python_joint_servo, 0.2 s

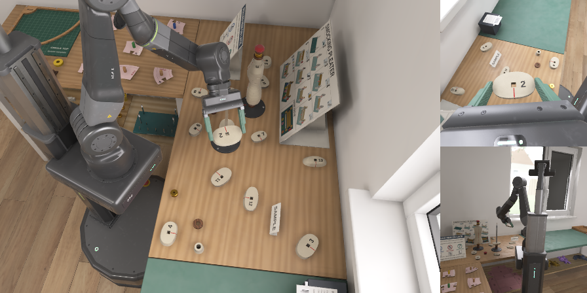R joints -60 25 115 -44 61 -45, 383 192 265, 45 -45 -77, -71 -70 0, 90. Torso joints 502. Base. Camera 634 -337 1096, -25 48 -84, 88 47 1
arm.servo_j([-1.043, 0.429, 2.004, -0.772, 1.070, -0.793])
arm.gripper.move(0.090)
torso.move(0.502)
base.move(0.000, 0.000, 0.000)

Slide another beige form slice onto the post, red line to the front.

arm.servo_j([-1.150, 0.327, 2.055, -0.870, 1.044, -0.918])
arm.gripper.move(0.079)
